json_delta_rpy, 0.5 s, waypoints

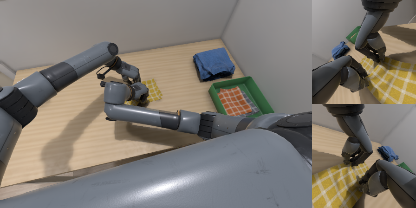R 475 -26 52, 1 1 -100, 55 -84 -1, 0, tips 16 37 124, 24 52 125, 6 52 125, -13 48 121. L 560 -14 52, 0 0 -100, 29 96 0, 0, tips 17 -40 124, 24 -58 124, 6 -54 126, -13 -49 121. Base. Camera 112 -17 666, 44 -12 -89, -26 -96 0

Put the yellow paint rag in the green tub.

{"right": {"position": {"x": -0.8, "y": 0.2, "z": 6.7}, "rotation": {"roll": -0.1, "pitch": 0.1, "yaw": 0.1}, "thumb": {"thumb_x": 4.4, "thumb_y": 30.6, "thumb_z": -13.7}, "index": {"index_x": -2.0, "index_y": -19.1, "index_z": -8.0}, "middle": {"middle_x": 0.0, "middle_y": -8.3, "middle_z": -4.4}, "ring": {"ring_x": -0.5, "ring_y": 0.4, "ring_z": 0.0}}, "left": {"position": {"x": 1.3, "y": 0.2, "z": 7.2}, "rotation": {"roll": 0.0, "pitch": -0.1, "yaw": 0.0}, "thumb": {"thumb_x": 4.1, "thumb_y": -28.2, "thumb_z": -13.1}, "index": {"index_x": -0.8, "index_y": 13.4, "index_z": -5.4}, "middle": {"middle_x": 0.0, "middle_y": 11.5, "middle_z": -5.3}, "ring": {"ring_x": 0.1, "ring_y": -0.1, "ring_z": 0.0}}}
